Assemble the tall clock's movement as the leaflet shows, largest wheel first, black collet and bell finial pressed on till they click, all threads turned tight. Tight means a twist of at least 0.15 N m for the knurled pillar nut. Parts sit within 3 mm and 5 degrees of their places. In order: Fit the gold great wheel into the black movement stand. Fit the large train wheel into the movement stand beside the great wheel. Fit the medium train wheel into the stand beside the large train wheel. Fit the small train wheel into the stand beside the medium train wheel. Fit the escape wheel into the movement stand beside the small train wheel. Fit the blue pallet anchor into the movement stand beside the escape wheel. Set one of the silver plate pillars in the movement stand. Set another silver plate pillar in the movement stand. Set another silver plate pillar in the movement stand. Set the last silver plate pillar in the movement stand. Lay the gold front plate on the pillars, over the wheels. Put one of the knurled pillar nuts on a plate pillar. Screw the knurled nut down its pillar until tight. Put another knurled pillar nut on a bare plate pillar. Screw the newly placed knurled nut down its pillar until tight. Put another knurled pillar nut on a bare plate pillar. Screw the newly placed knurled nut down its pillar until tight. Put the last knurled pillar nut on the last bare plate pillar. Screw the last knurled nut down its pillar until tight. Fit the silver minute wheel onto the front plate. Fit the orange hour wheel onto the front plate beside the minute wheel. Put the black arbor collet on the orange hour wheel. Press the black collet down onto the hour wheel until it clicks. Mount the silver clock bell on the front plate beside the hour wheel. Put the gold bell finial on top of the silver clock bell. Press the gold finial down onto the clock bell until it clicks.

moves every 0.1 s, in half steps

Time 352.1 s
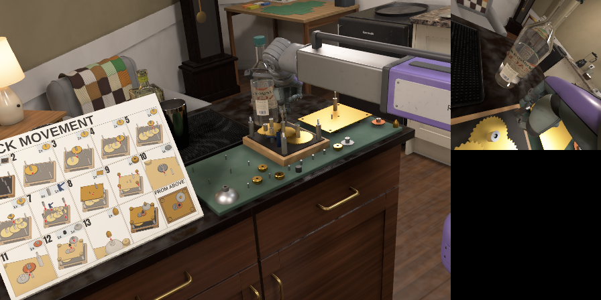C527 R527633562501600498523502597019t515530622i523564623m507564623r492531574l482530567e540583515

Rr499501503l500501502
Rt500499500i500502500m499502500r500500502l501501502
Ri500502500r500500502l501501502
Rl500501502
Rr500500501l500501502
Rr500500501l500501502
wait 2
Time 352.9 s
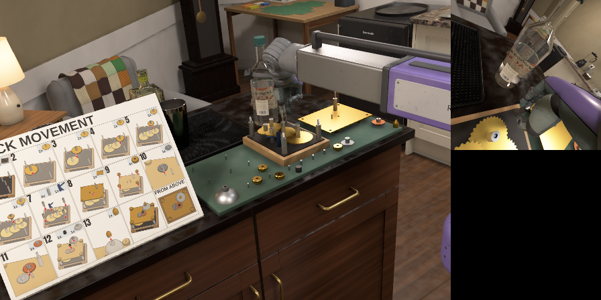C527 R527633562501600498523502597022t514529622i524566623m506566623r491532578l482532570e540583515

R502486498
R502476498
R502472498
R502476498
R502484498
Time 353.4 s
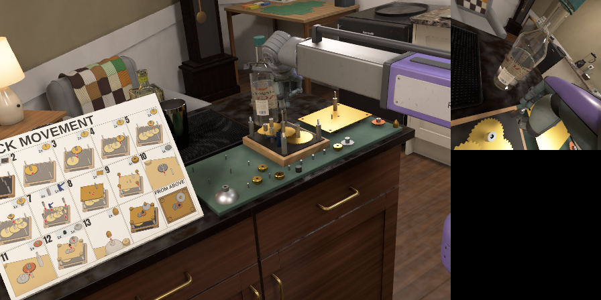C527 R527628562501600498524502597022t514529622i524566623m506566623r491532578l482532570e540579515

hold
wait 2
Rt500498500i500502500m500500499
Rt500490502i499512501m500494497
Rt500477502i497524499m499483489
Rt501469501i494530496m500476474
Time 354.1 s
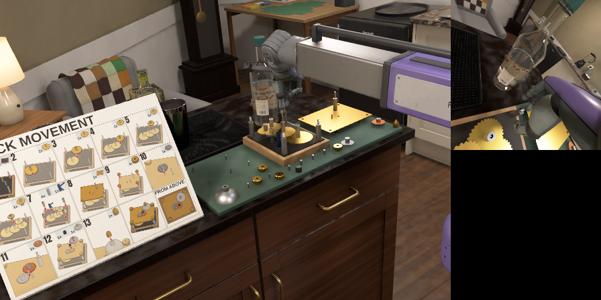C527 R527628562501600498523502597041t514513624i522584623m505554616r491532578l482532570e540578515

Rt501471498i494524495m501478470
Ri495514496m501489481
Rm500495492
Rm500498495
hold
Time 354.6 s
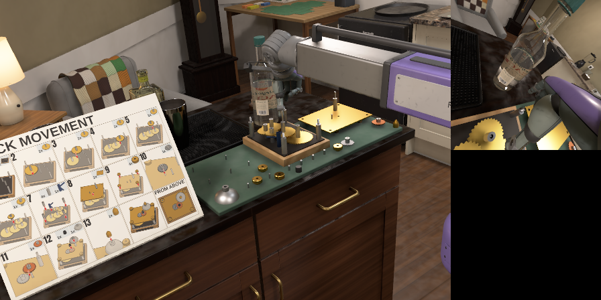C527 R527628562501600498523502597065t515490622i516603619m506536589r491532578l482532570e540578515

R510490502498500502500t500504500i500497501
R521476508494500501500t500508500i500494502
R543464519489500502500t500510500i500491503
R568458531483500505500t500510500i500490502
R587464541474502508500t500511500i500490502
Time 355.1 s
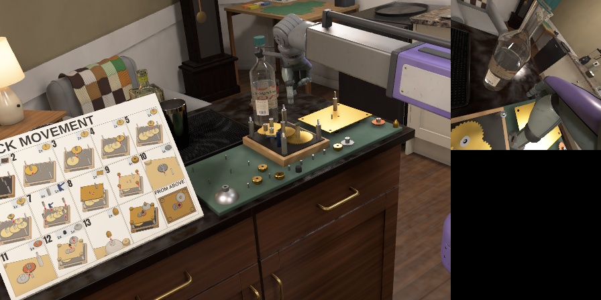C527 R537621567498599488523512597047t516502622i516592622m506536587r491532578l482532570e547572521

R600478547468502509500t499511500i499491502
R604490548466502509500t499510500i499493501
R606496548466500509500t500507500i500493501
R596500544468500509500t500505500i500491500
R581502538470500507500t500504500i500490500
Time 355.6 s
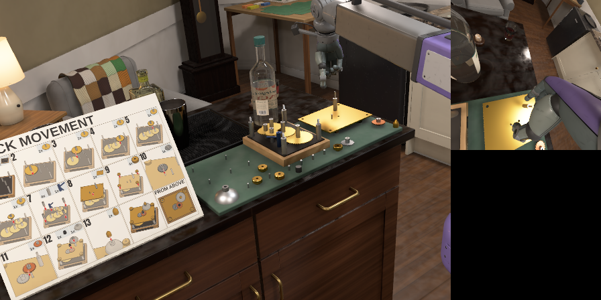C527 R561620577490592461522540589028t515515622i515579623m506536587r491532578l482532570e570566546

R560502528479502507500t500505500i500490500
R542500517t500506500i500495500
R525500508496500501500t500507500i500495500
R514500502t500507500
R508500501t500499500i500495500m500500499
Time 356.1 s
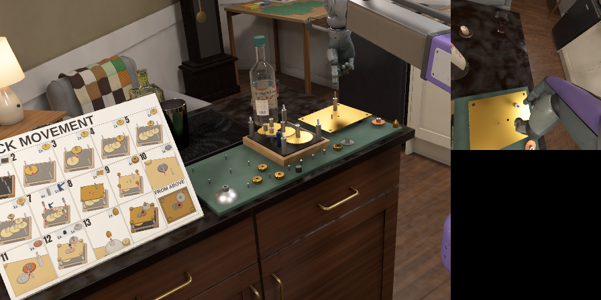C527 R569620581488588454522548585014t515524622i515570623m506536587r491532578l482532570e580566555

R504500499t501504499i501491499m500499497r500499496l501500498
Rt500502500i499500500m500501500r500500499l500500501
Ri499503500m500500501
Rr500500501
Ri500502500
Rl501501500
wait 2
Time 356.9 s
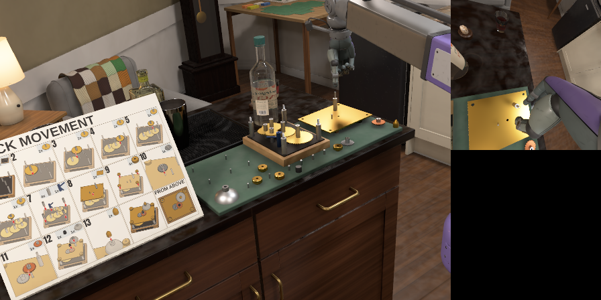C527 R569621581488588454522548585012t515526622i515569623m506536587r491531578l482532570e580566555

R500516500
R498536500
R498550500502500500500
R500552498
R503544496
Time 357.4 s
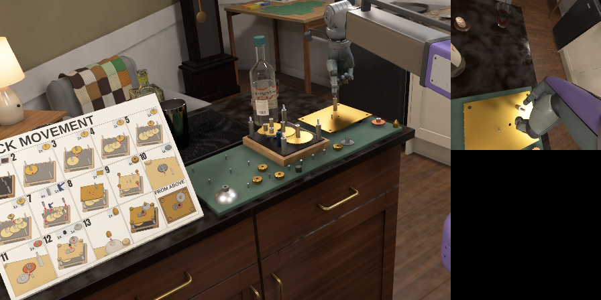C527 R568630581488588454522547585012t515526622i515569623m506536587r491531578l482532570e579574555

R502530498
R502516498
R502510498
hold
R502500498
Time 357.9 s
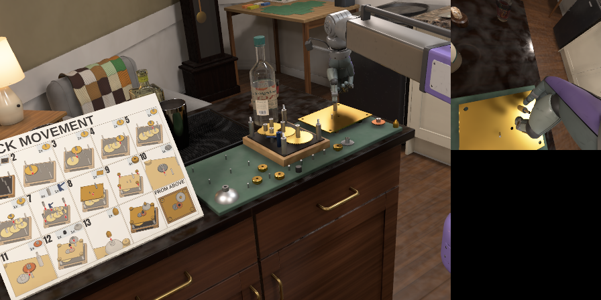C527 R568635581488588454522547586012t515526622i515569623m506536587r491531578l482532570e580579555

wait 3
Rt500504500i501495500
Rt500506500i501493499
hold
Rt500505500
R502498498t500505500i499505501
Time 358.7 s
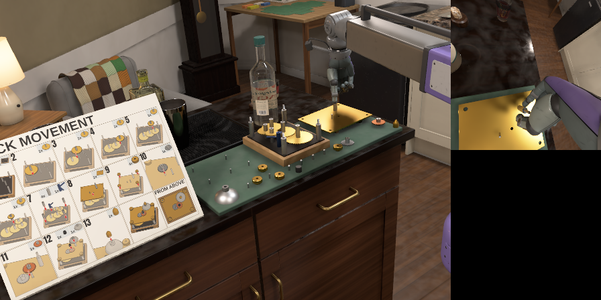C527 R568635581488588455522547586003t515532622i516563622m506536587r491531578l482532570e580579555

Rt500505500
Rt500505500
Rt500505500
Rt500503498i500496499m500500499
Rt501507497i501491499m500499497r500499496l501499498
Rt501508496i502490498m500498496l502499496
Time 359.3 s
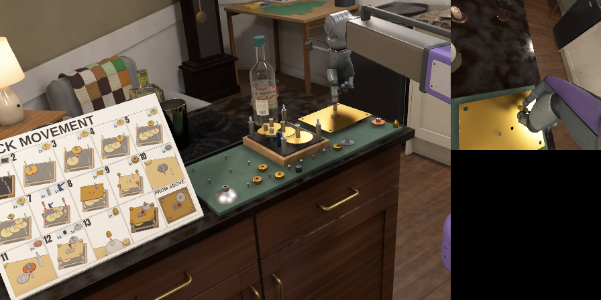C527 R568635581488588455522547586000t515537622i516563622m506535585r492531576l482532569e580579555

Ri501493499m500498496r500499496
Rt501508497m500498496r500499496l502499496
Rm501498496r500499496l501499496
Rm501499496r500499496l501499496
Ri501495499m500499496r500499496l501500496
